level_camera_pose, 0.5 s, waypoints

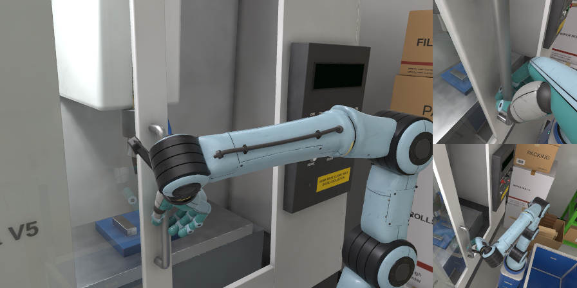R -103 351 695, -47 83 30, 54 0 84, 1, tips 21 54 146, 28 67 150, 4 79 149, -15 66 144, -33 68 130. Camera 1473, 1 25 97, 100 -4 0
R474588424453583530554500584001t500500500i500500500m500500500r500500500l500500500

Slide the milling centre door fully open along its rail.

R474587422452583530553500585000t502530483i496477490m501487496
